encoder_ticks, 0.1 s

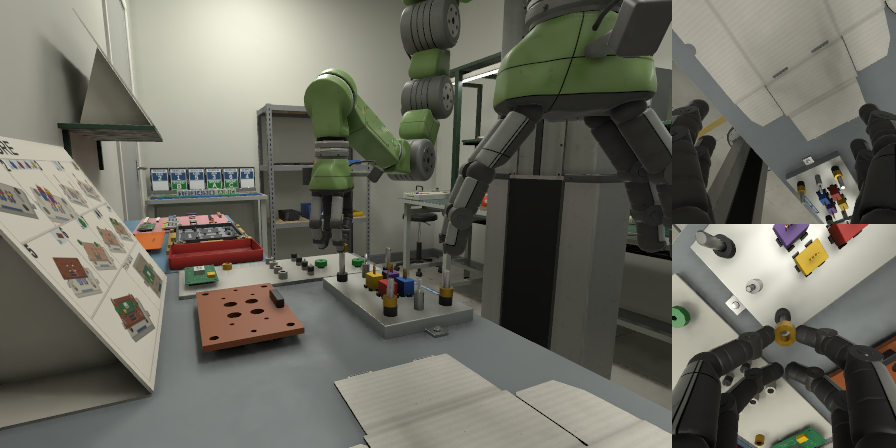R joints -28 1 17 99 111 158 87, 415 -16 91, 0 0 -100, 61 79 0, 14, tips 19 -14 146, 18 16 146, -18 8 144, -18 -8 144. L joints 32 -25 80 60 117 151 -129, 404 398 173, 0 0 -100, 83 -56 0, 126, tips 18 74 147, 18 -74 147, -18 -74 147, -18 74 147. Torso joints 768. Base. Camera 661 585 228, -38 -91 -16, -92 39 -1
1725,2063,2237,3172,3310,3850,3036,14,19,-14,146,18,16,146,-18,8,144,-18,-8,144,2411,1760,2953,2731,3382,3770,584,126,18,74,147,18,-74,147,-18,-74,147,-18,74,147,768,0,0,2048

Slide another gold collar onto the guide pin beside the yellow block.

1725,2062,2238,3172,3310,3851,3036,0,19,-8,145,19,9,144,-18,9,144,-18,-9,144,2411,1759,2953,2731,3382,3770,584,126,18,74,147,18,-74,147,-18,-74,147,-18,74,147,768,0,0,2048
